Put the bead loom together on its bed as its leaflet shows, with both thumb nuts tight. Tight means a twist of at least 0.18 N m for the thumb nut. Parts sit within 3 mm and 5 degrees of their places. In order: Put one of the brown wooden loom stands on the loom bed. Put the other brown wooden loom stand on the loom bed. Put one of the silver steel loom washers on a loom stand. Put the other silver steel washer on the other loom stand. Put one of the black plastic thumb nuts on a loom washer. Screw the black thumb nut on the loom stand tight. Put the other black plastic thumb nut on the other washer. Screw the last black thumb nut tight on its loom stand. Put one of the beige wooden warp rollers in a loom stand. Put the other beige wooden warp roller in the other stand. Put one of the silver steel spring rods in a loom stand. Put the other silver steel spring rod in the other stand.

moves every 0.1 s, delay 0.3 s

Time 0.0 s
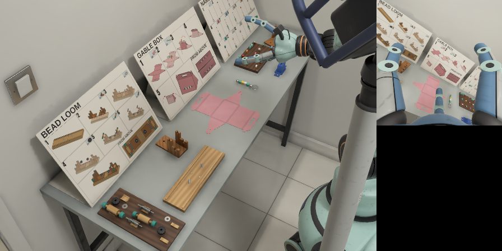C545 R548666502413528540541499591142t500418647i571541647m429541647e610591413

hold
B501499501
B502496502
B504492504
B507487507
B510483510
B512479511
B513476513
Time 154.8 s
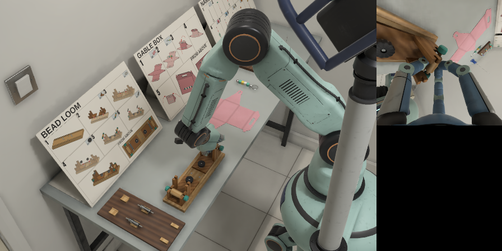C545 R524749482531576557538435566012t500471652i506502646m494502645e536621442

R499503499
R501505501
R501506501
R500505500
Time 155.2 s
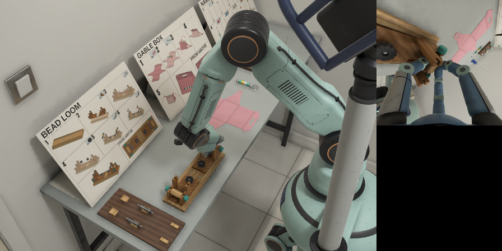C545 R523750481531576557538435566012t500471652i506502645m494502645e535622442

R500503500
hold
hold
hold
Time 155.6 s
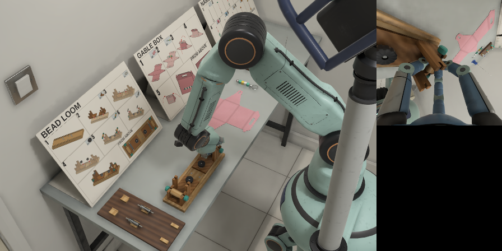C545 R523752482531576557538435566012t500471652i506502645m493502645e534624443

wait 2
Rt500497499i503502500m497502500
Rt500496499
hold
Rt500496499i503502500m496502500
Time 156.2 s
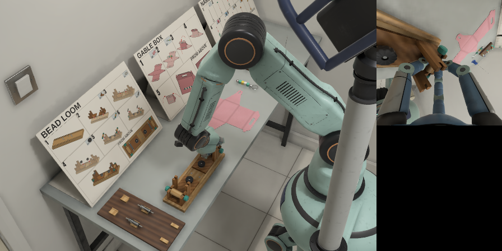C545 R524753482531576557538435566012t500471652i506502645m493502645e534624443

Rt500496499m498501501
Rt500496499i501501501m499502501
Rt500497498i500501501
Rt500497498
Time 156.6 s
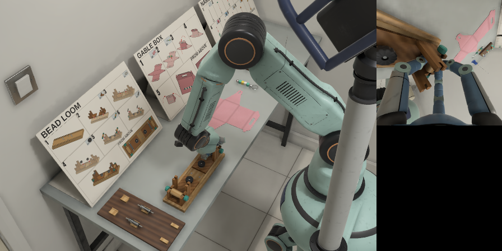C545 R524753482531576557538435566021t500466651i509504645m490504645e534624443

Rt500497498
Rt500499498m501500500
Rt500501498
hold
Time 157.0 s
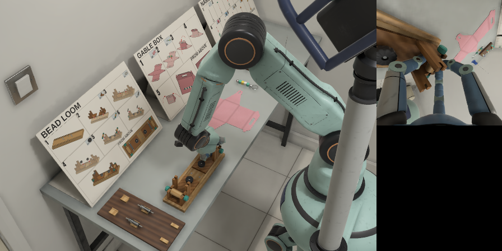C545 R524753482531576557538435566025t500462649i510505646m489506646e534624443

R499499499
R498495497
R497490494
R496483491
R494477490
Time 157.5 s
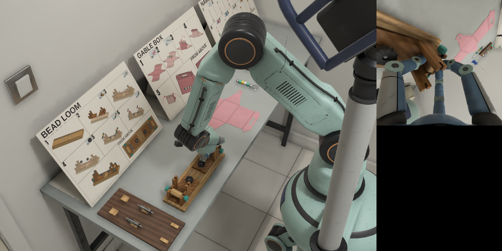C545 R523752481531576557538435566024t500462647i510505646m490505646e534624443

R495475492
R497476495
R499486498
R500495500
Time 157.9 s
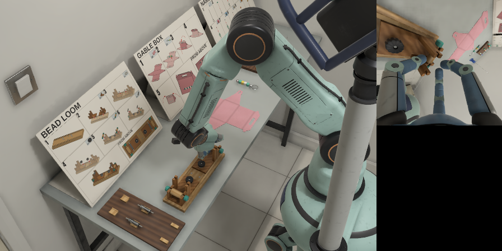C545 R521744478531576557538436566024t500462647i510505646m490505646e538619439

hold
hold
Ri501501501m499501501
Rt500494502i509506504m491505504
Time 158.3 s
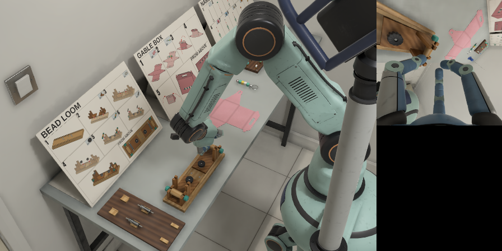C545 R521739477531576557538436567024t500462647i510505646m490505646e542615438

Rt500479504i528517507m472517507
Rt500465502i548528503m452528503
Rt500464498i551530497m449530497
Rt500477496i538521493m462522493
Rt500488497i520511494
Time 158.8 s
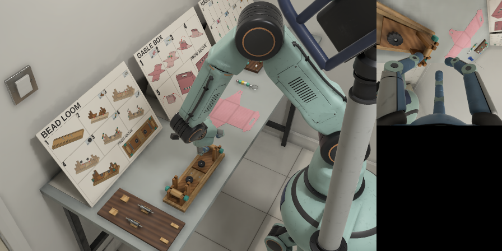C545 R521739477531576557538435566057t500450650i525515652m475515652e542615438

Rt500494499
hold
hold
R492501492495493497500t500507500i495497500m505497500
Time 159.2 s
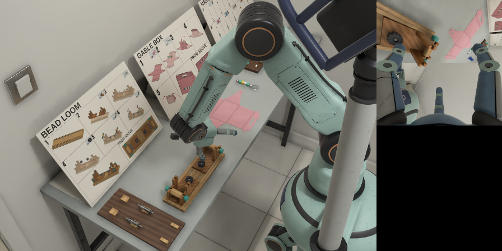C545 R521739477531576557538435566142t500419647i570540647m430540647e542615438

R485503485489486493500t500514500i490494500m510494500
R481503481486482491500m510494500
R479503479486480491500t500509499i491495499m509495499
R478503478486479492500t500506499i491495499m509495499
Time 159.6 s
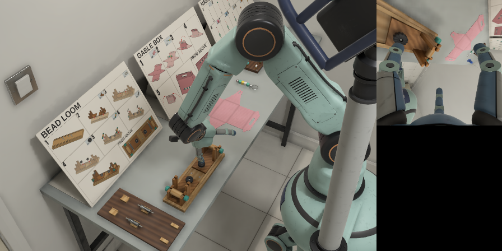C545 R519739474529578555531438572142t500421647i568539647m432539647e542615438

R478502478485479493500t500505500i491495500m510494500
R478501477485479494500t500506500i490494500m511494500
R478501477486478494500t500507500i489494500m511493500
R478502478487478494500t500508500i490494500m511494500
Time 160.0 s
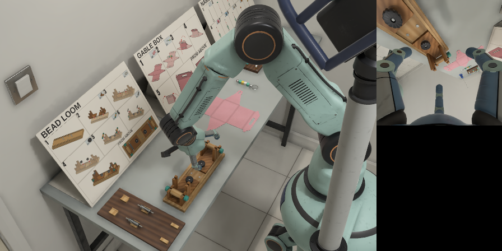C545 R509741465525585546499453588114t500434646i556532647m444532646e541615435

R478502478487477495500t500508500i490494500m511494499
R478501478487477496500t500508500i490494495m511494494
R478501477488477497500t500508500i489494492m510494491
R478501477488476497500t500509500i488494487m511493488
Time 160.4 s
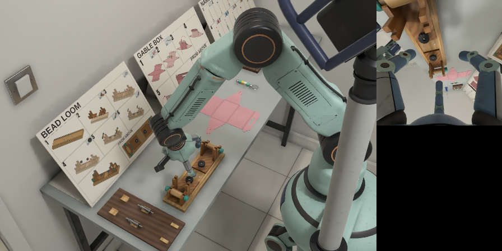C545 R501741456520591537469470590092t500441647i545526647m456526646e540616433

R478502478488476497500t500511496i490494490m510494491
R478503478489476498500t500512493i491495494m509494495
R478503477489476500500t500512489i492495497m507496498
R478504477489476500500t500512489i495497499
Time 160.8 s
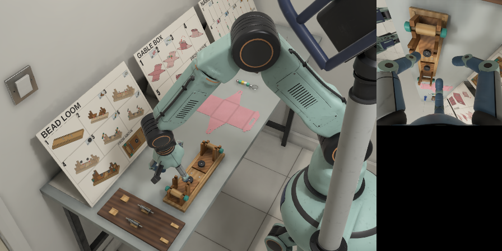C545 R490742444514596525434490574061t500452647i530517637m471517636e539617431

R479505478490475500500t500510493i497498500
R478508479491475502500t500508497
R479511479491476502500t500506499
R481517479491476502500t500500502i499499500m501500500
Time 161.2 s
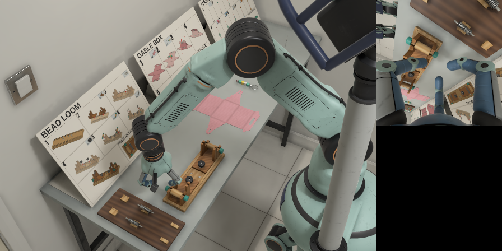C545 R480744433508599514411501546038t500468634i521512632m479512633e536619429

R482522481492478503500t500497501i494497497m506497497
R489523489495486503500t500502499i500500499m501500500
R496519496498494502500i501501500m499500500
R500511499t500504499
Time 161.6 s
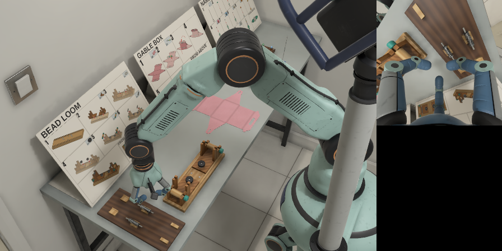C545 R471750424502600503401502510033t500473634i520511633m480512632e531625427

Rm498501501
hold
hold
hold
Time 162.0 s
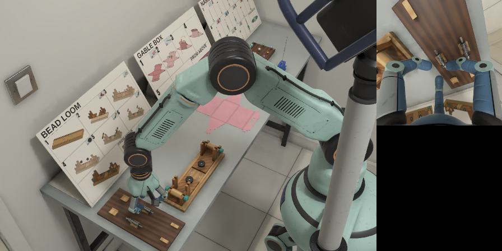C545 R469756422500600500400500501031t500476632i520511632m480511632e527630427

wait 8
R500509500
R500517500500501499500
R500517500
R500513500
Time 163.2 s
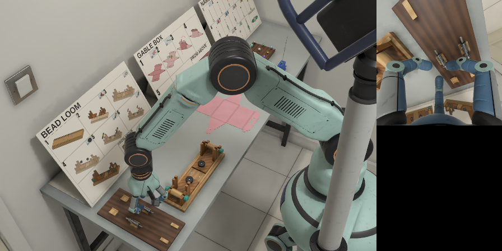C545 R469757422500600500400500501031t500476633i520512632m480512633e527630427

R500508500
R500505500
R500503500
hold
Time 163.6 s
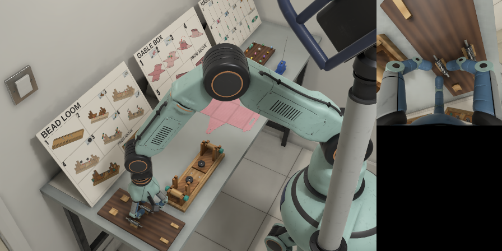C545 R469763422501600500400501502031t500476633i520512632m480512633e524634427

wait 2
Rt500505500i496498500m504498500
hold
Rt500505500i496498500m504497500
Rt500504500i498499500m504497500
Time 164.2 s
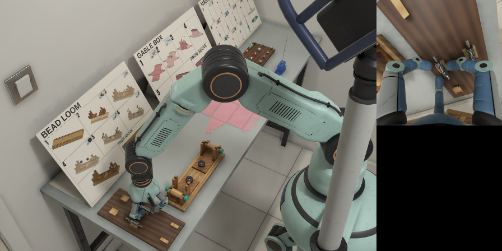C545 R469764422501600500400501502031t500476633i520512632m480512633e523635427

Rt500503500i501500500m504497500
Rt500504500i501500500m505498500
Rt500504500m505498500
Rt500504500m505498500
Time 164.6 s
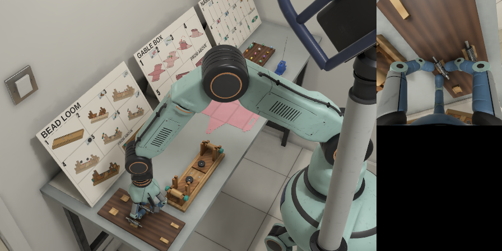C545 R469764422501600500400501502022t500482633i517510633m484509633e523635427

Rt500504500m504497500
Rt500505500m505497500
Rt500505500m505497500
Rt500505500m501500500
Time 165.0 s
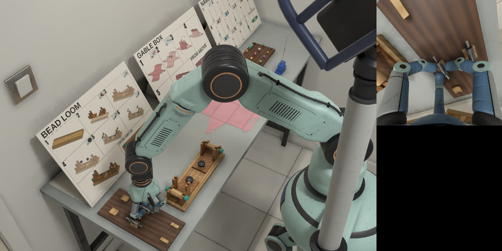C545 R469764422501600500400501502015t500487633i518510633m489506633e523635427

Rt500505500
Rt500501498i497499498m503499497
Rt500502497i494497497m506496496
Rt500504496i492495495m509494494
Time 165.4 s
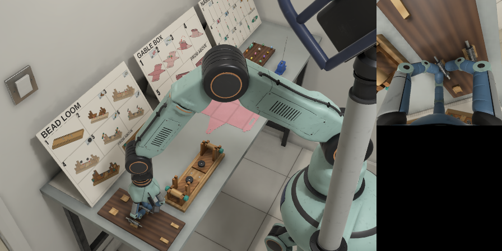C545 R469764422501600500400501502009t500492633i519510633m493504633e523635427

Rt500503497i495497497m506496496
hold
Ri495498498
hold
